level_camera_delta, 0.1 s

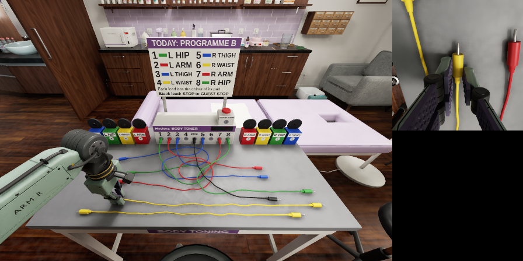R -265 490 244, -2 100 0, 11 0 99, 12. Base. Head 0 39. Camera 512, 0 63 78, 100 0 0

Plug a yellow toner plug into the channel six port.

R500500500500500500514 B500500500
